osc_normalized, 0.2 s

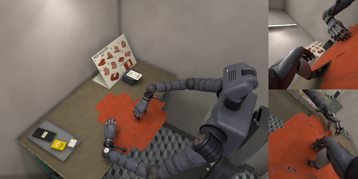R 522 0 837, 1 0 -100, 12 99 0, 43, tips 16 17 124, 21 75 125, 4 75 125, -12 77 122, -27 78 109. L 642 193 858, 50 -64 -59, -19 58 -79, 48, tips 14 -15 124, 21 -78 126, 4 -78 125, -12 -78 122, -27 -81 109. Base. Camera 135 765 2019, 36 -59 -73, -84 -54 2

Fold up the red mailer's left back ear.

[0.000, 0.000, 0.000, 0.000, 0.000, 0.000, 0.12, -0.006, 0.005, -0.004, 0.000, 0.000, 0.000, 0.000, 0.000, 0.000, 0.000, 0.000, 0.000, 0.000, 0.000, 0.000, 0.006, -0.001, -0.003, 0.000, 0.000, 0.000, 0.02, 0.000, 0.000, 0.000, 0.000, 0.000, 0.000, 0.000, 0.000, 0.000, 0.000, 0.000, 0.000, 0.000, 0.000, 0.000, 0.000, 0.000, 0.000]
